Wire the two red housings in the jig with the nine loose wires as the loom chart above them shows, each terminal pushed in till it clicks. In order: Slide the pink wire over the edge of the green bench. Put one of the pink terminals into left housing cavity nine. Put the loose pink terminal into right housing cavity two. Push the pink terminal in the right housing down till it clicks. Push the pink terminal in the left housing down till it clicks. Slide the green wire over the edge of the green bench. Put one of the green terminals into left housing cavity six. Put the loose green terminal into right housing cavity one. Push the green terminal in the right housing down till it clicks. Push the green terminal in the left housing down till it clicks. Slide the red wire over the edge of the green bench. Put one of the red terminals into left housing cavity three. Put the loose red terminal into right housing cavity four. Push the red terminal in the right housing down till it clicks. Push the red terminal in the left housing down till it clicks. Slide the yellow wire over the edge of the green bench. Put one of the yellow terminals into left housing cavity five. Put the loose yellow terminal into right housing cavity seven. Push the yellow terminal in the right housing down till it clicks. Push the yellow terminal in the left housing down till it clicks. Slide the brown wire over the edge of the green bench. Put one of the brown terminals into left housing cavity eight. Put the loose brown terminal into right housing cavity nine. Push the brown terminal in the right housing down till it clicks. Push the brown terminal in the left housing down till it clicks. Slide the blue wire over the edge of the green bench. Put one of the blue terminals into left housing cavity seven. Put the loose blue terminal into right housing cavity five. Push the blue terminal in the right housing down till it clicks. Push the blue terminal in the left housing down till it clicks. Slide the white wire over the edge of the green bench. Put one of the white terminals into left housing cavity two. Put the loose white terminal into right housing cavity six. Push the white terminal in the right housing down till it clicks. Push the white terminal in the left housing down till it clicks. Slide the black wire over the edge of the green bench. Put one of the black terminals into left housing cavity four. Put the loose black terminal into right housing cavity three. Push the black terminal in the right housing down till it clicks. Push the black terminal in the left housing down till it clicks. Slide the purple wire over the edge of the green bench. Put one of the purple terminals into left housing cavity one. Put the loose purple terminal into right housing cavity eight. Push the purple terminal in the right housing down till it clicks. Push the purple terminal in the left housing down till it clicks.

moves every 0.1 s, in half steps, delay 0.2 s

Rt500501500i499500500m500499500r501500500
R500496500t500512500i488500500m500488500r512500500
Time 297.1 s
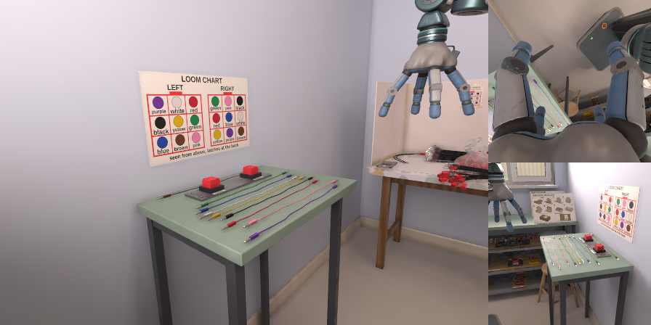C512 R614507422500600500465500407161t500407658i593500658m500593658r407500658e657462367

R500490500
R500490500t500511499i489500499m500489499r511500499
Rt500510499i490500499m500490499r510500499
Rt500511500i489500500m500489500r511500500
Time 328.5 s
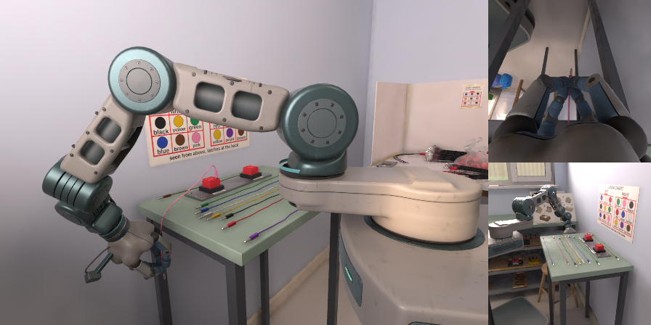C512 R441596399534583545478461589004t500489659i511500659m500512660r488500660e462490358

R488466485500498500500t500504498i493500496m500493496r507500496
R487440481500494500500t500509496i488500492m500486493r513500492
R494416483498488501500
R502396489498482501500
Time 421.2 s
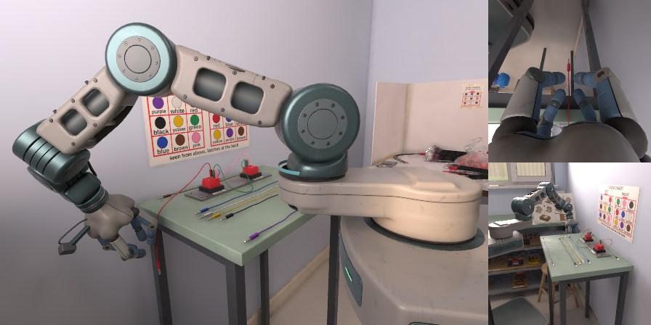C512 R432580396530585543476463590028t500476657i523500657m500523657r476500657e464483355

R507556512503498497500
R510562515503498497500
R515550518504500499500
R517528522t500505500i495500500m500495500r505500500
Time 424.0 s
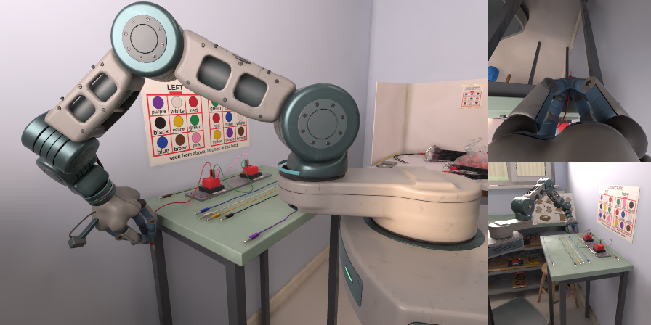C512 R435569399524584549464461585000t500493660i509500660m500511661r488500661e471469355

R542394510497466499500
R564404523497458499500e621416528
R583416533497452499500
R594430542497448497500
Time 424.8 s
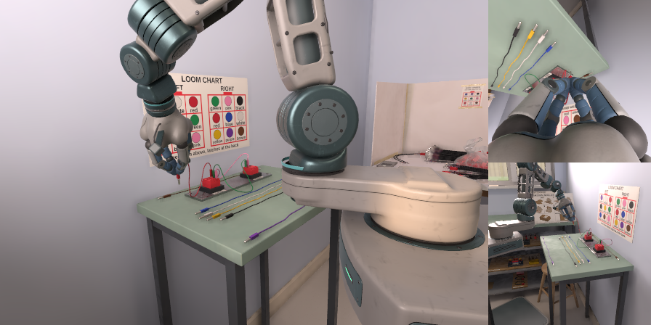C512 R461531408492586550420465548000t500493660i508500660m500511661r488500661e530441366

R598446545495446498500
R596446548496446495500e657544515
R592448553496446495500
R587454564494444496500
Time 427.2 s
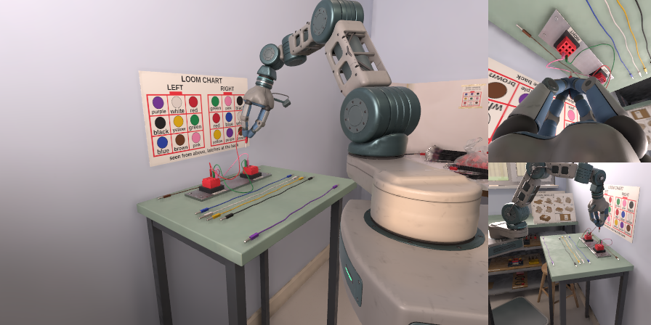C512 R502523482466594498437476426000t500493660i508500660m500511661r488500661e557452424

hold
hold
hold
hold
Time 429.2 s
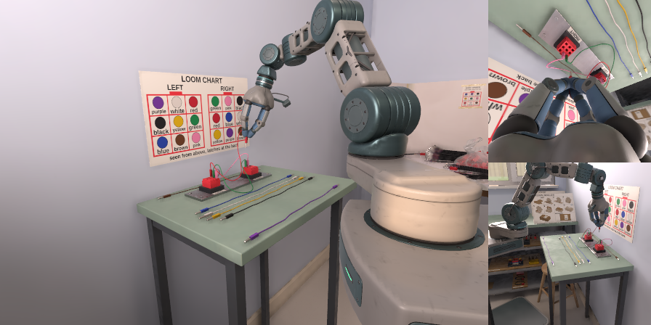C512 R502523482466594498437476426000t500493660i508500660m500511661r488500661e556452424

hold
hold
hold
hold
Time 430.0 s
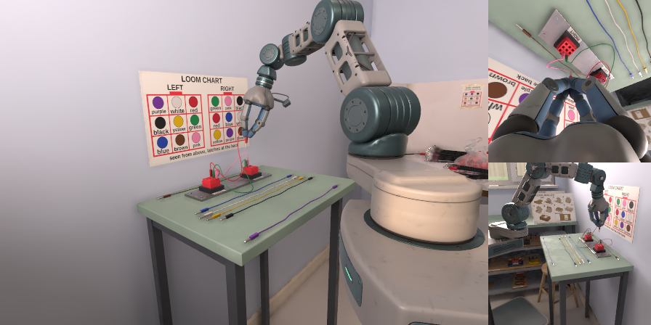C512 R502523482466594498437476426000t500493660i508500660m500511661r488500661e556452424

R503542484529504487500
R510550481527502486500
R510552492
R503550503
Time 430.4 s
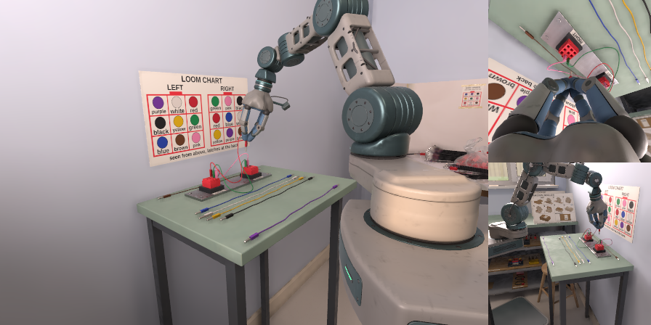C512 R502528480471595510436488424000t500494660i508500660m500511661r488500661e556447414

R499540503
R496530501502500499500
R499522503
R501518502
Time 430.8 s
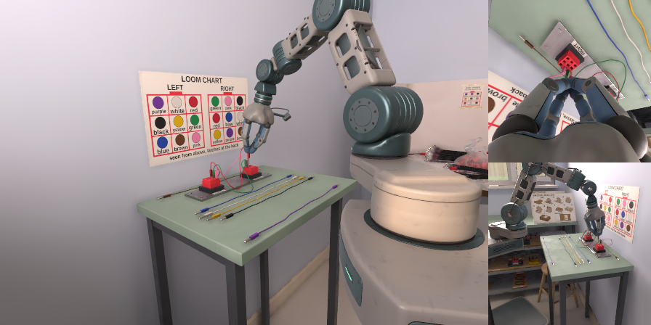C512 R503538480473595513435492424000t500494660i508500660m500511661r488500661e555449416

R498516501
R498510501
R500504500
hold
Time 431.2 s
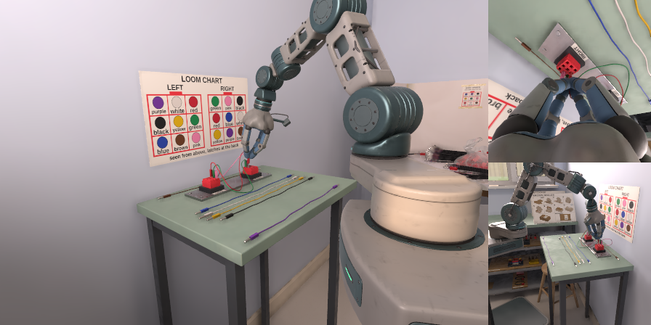C512 R502542481473595513435492424000t500494660i508500660m500511661r488500661e554449417

hold
hold
hold
R497504503
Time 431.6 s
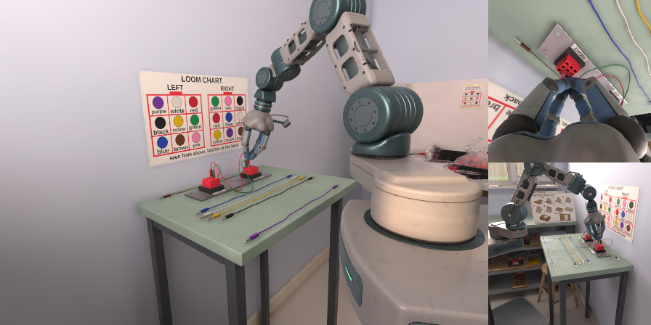C512 R502542481473595514435492424000t500494660i508500660m500511661r488500661e554449417

R496508506
R497512503
R499512503
Rt500503496i493500495m500491494r510500493
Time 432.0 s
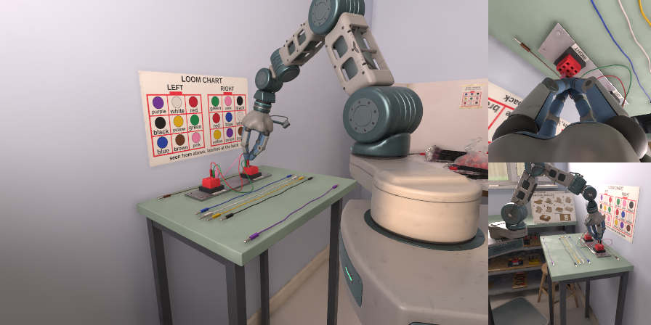C512 R502543482473595513435492424000t500494660i509500660m500511661r488500661e553450418

Rt500492498i505500497m500503496r498500496
Rt500484498i514500497m500511497r489500496
Rt500484499m500514498r488500497
Ri511500500r491500499
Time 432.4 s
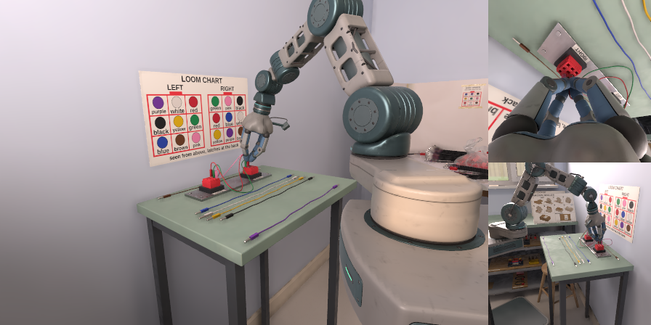C512 R502545482473595514435492424003t500490658i511500658m500512658r486500659e553450418

Rt500496500m500505500
hold
hold
R500496500
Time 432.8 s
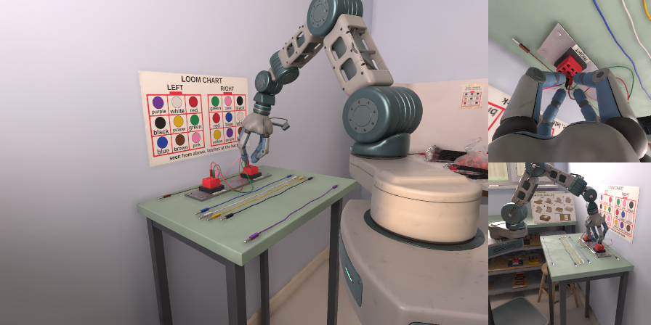C512 R502545482473595514435492424029t500476657i523500658m500524657r477500657e553450418

R500494500
hold
R499498498
hold
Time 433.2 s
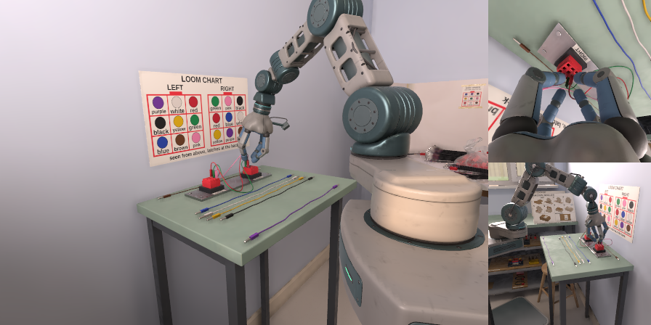C512 R502544482473595514435492424029t500476657i524500658m500524657r476500657e553450418

hold
hold
hold
hold
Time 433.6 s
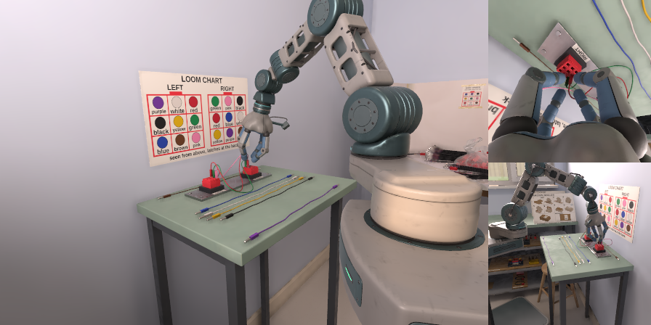C512 R502544482473595514435492424029t500476657i524500658m500524657r476500657e553450418

hold
R500492500t500492500i508500500m500508500r492500500
R498484501496504500500
R489484500483518500500
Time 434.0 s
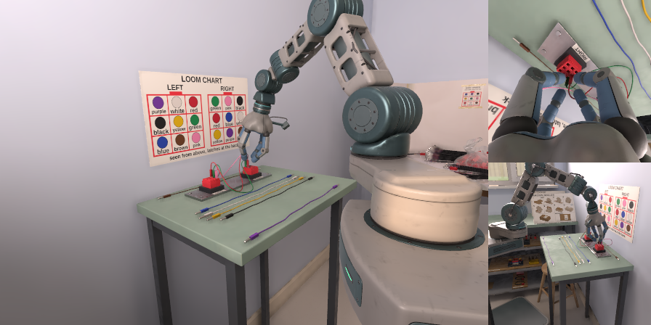C512 R502543482473595513435492424031t500475657i525500658m500525657r475500657e553450418

R480488497468534501500t500498500
R475492496460542502500m500501500
R477494496460542502500
R484498497468532501500
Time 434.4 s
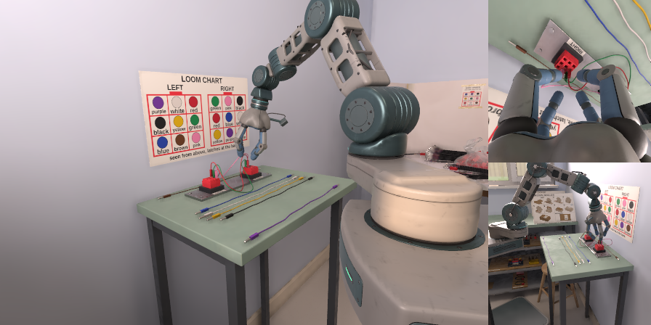C512 R499540481474596503423481439044t500468657i531500658m500532657r469500657e550453423

R487498499477522502500
R490500497488512502500
R490504495
R492508495
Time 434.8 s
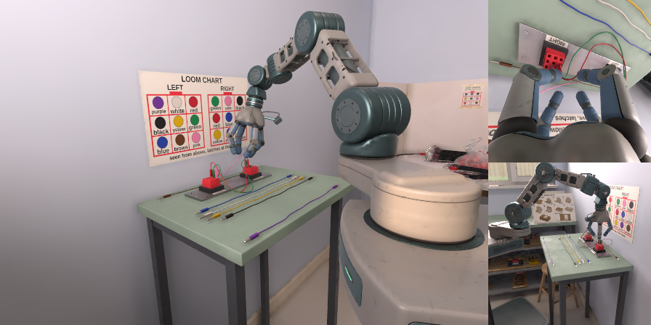C512 R495540480472595489413470462044t500468657i531500658m500532657r469500657e547458430

R494508496
R497510499
R500514500
R502520499
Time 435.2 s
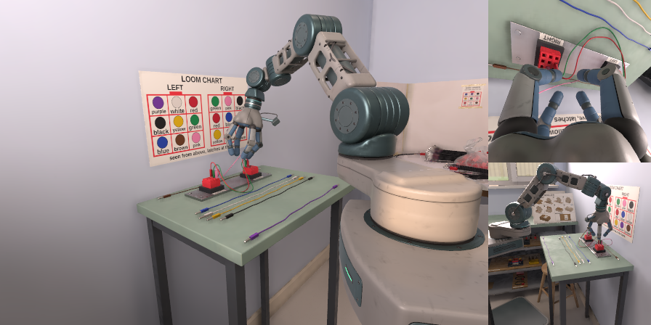C512 R494541479472595488413469463044t500469657i531500658m500532657r469500657e546459430

R504526499t500498501
R503532497t500495502e507510506
R502536495t500491504e507510508
R501534491t500488505
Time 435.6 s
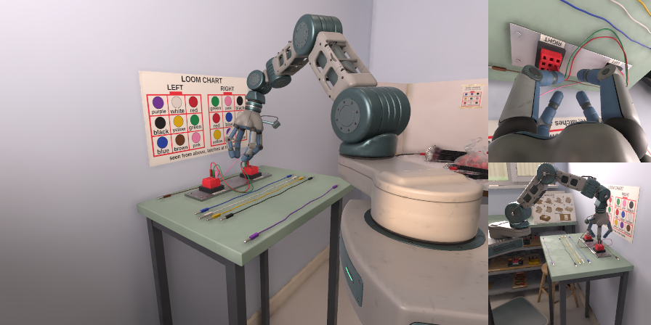C512 R495544480472595489412470463037t500476654i531500658m500532657r469500657e547459431

R498532490t500483507
R496530495t500479509
R494528500t500476510
Rt500473510
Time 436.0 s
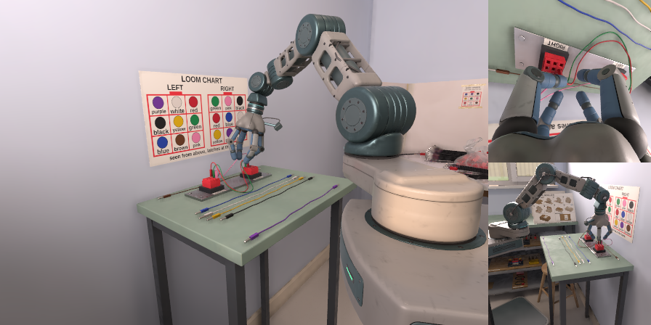C512 R496545480472595490412470462032t500481651i531500658m500532657r469500657e548459431

R494530500t500471510
Rt500469510
Rt500466511
R494530502t500464510
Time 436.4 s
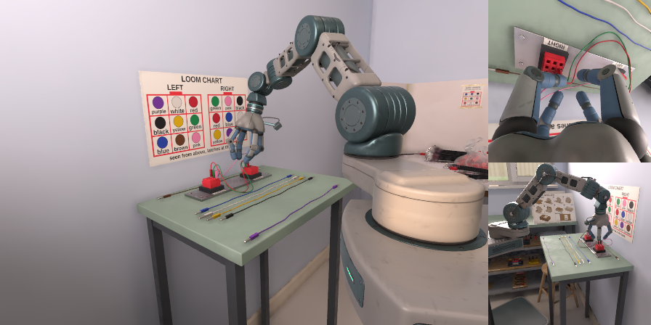C512 R496545480472596490412471462033t500480652i531500658m500532657r469500657e547460431

R496518501t500463510
R497502503t500463509
R501478504496502501500t500465507
R503458501498508501500t500469504
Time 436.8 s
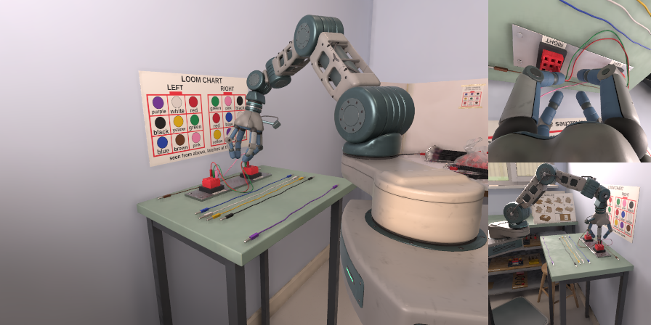C512 R494542479473596489412470462043t500470658i531500658m500532657r469500657e547459431

R497448491502524495500t500477502
R473448467507538489500t500515498
R456466455509550484500t500525496
R453484453510556481500t500524495
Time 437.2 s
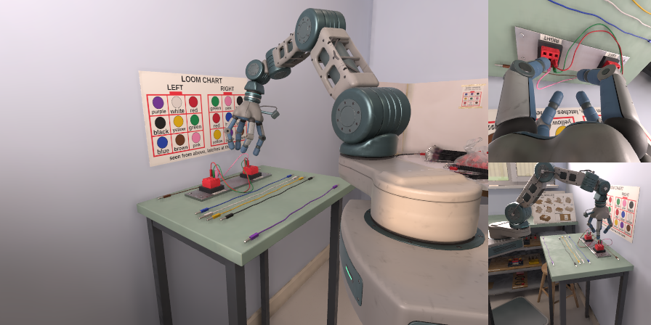C512 R493533477475597495406474477069t500444662i531500658m500532657r469500657e546454423

R457492452510558481500
R457492452510558481500
R456494455511558479500t500502500
R456494455511560479500
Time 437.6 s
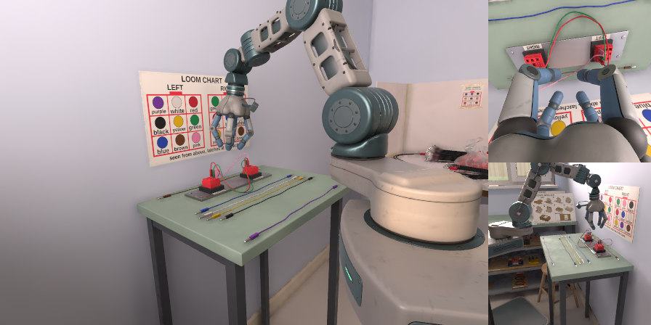C512 R483530467489599509402487517045t500467657i531500658m500532657r469500657e537447409

R453496453511560479500
R456500456510556481500
R469524467507544485500
R483544483507530489500
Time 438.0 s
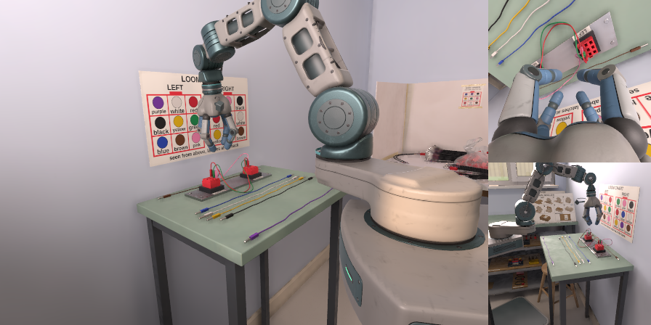C512 R474529458509598517417497556044t500469658i531500658m500532657r468500657e520449402

R497544497504514494500
R503534503
R508526510
R510524511
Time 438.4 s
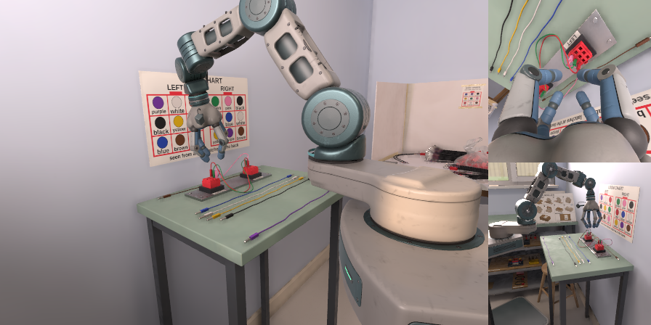C512 R473537457516597518426500567044t500469658i531500658m500532657r468500657e513452402

R508518510
R504512505
R501512502
R500514500
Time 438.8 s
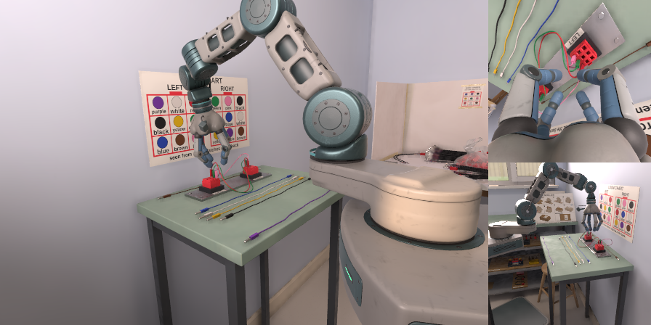C512 R475541458516597518426500567044t500469658i531500658m500532657r468500657e514453404

R501520497
R500526494
R502534495i505500502
R505540496i509500504
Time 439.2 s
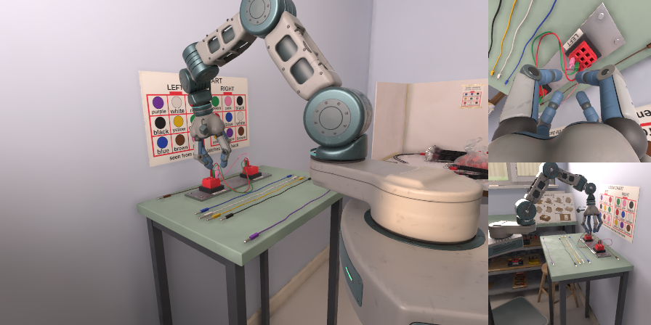C512 R474544458515597518426499567044t500469658i524500654m500532657r468500657e513453404

R509538497499502496500i513500507
R513534500i518500510
R510530505i523500512
R508528510i527500513
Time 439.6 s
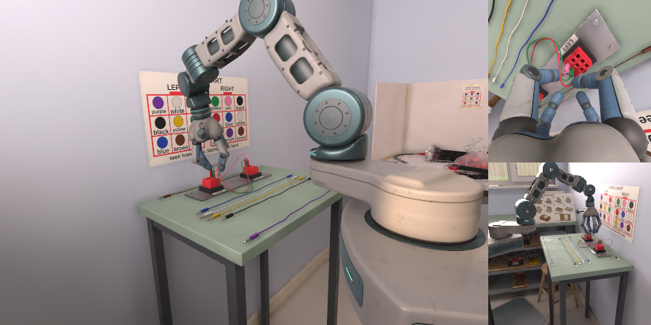C512 R472546456514597518425498567044t500468658i517500649m500532657r468500657e513453404

R506528511i531500514
Ri534500514
Rt500500499i538500514
Ri539500513
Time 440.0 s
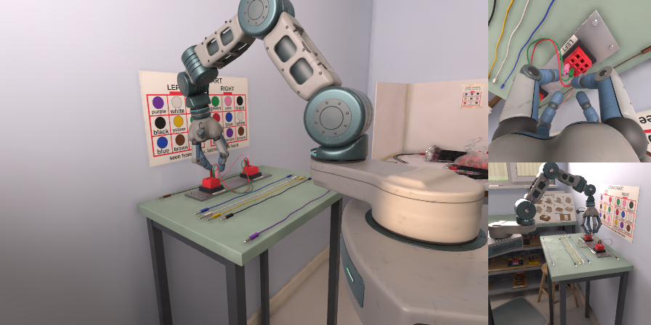C512 R472546456514597517426499567044t500468658i518500650m500532657r468500657e512454404

R505532507i539500513
Ri540500512
R505526507i542500512
R505510507t500500501i543500512e500506504
R502488506i543500511
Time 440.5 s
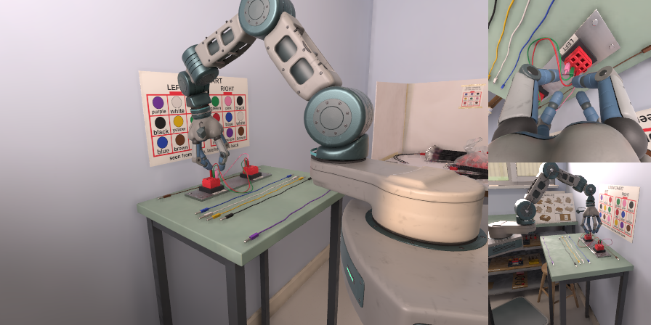C512 R473545456514598517426499567044t500468657i519500651m500532657r468500657e512453404

R498464501i541500509
R497446486502502495500t500502499i507500502m500497499r503500499
R510436469504514494500t500514494i459500487m500479491r521500491
R524452449507528489500t500503500i486500497m500498500r502500500
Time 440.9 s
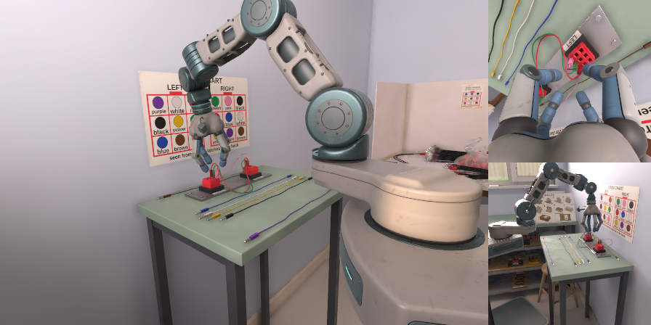C512 R473539457516597517426500567044t500468658i556500662m500532657r469500657e514452402

R535482427509540484500t500500501i524500497m500501501r499500501
R542506412509548479500i525500501m500507504r493500504
R550518405509552479500i503500499
R548526405508550480500i486500499
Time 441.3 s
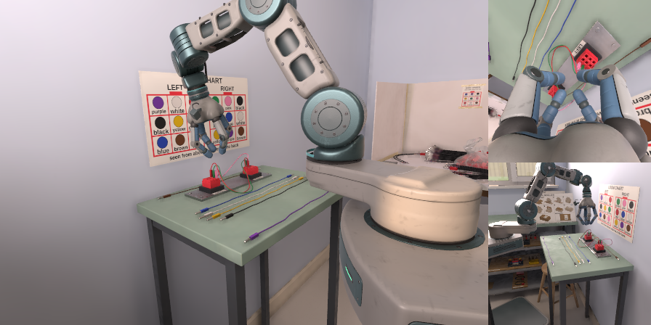C512 R479532445527595517443502582034t500473657i546500659m500526656r474500656e512449394

R543534414506544483500i487500499
R538546424505536485500i487500499
R533556434503526490500i488500500
R529556445502518493500t500505498i491500497m500491496r509500496e503500497
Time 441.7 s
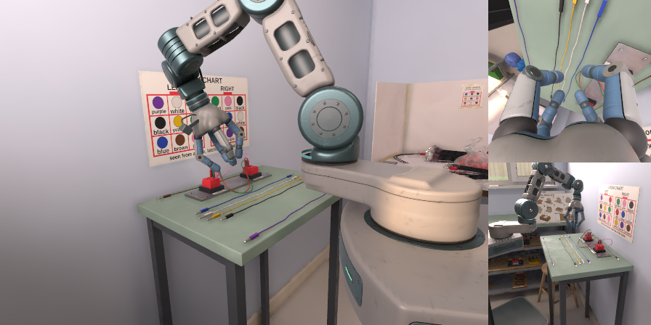C512 R489538425544589510474501597036t500472657i540500657m500527657r473500657e511448387

R521544460500514496500t500519491i474500488m500470485r529500485
R513528476499510498500t500499500i498500500m500499500r501500500
R504512488t500494503i501500503m500509504r491500504
Rr484500507
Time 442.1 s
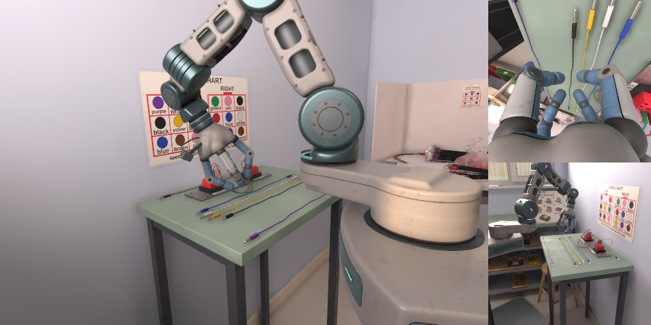C512 R494548415550586506487500599010t500483652i521500652m500512651r488500651e511448387

R501500502t500496502i504500503m500509503
hold
hold
R500518500
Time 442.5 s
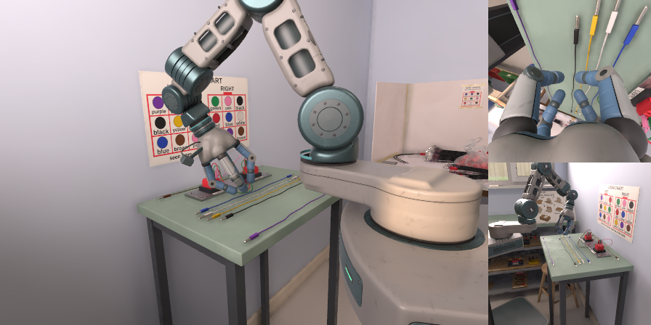C512 R495549414550586505488501599034t500473657i527500657m500526657r474500657e511448387

R501536502
R499542503
R500536500
R500528500
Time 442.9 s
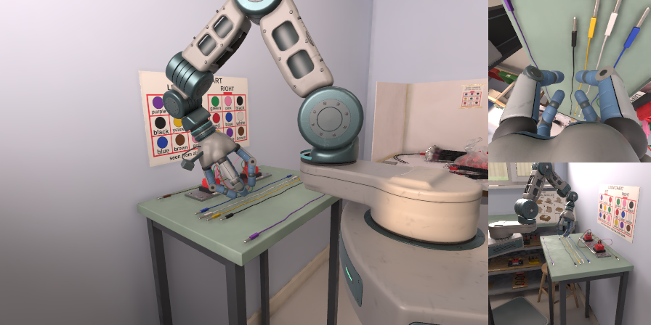C512 R495554414550586505488501599035t500473657i528500658m500527657r473500657e507450388

R497520499
R489510487
R478504474
R465502462
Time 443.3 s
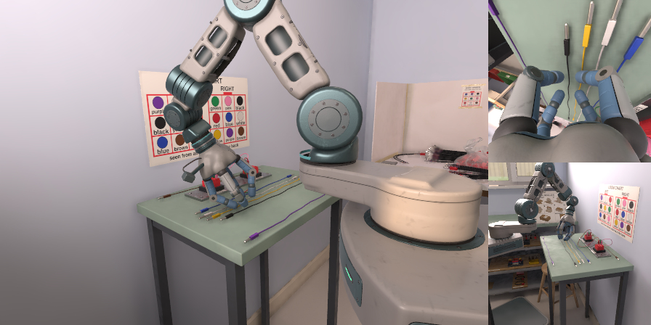C512 R494559414550586505488501599036t500473657i525500657m500527657r473500657e505451389

R457500454i505500501
R456500450i505500502
R456500450i506500502
R457502452i506500502
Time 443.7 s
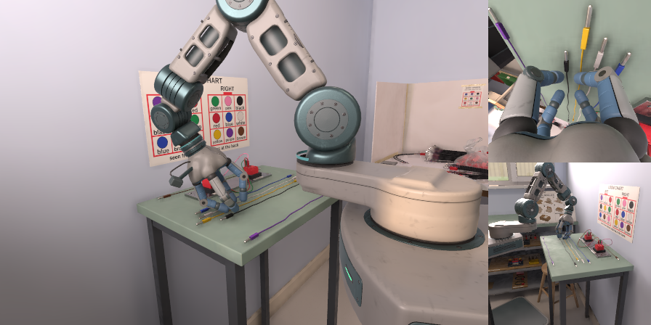C512 R487559405550586505488501599036t500473657i525500656m500527657r473500657e499452383

R457502454
R457502454i507500502
R459502453
R467502463i508500503
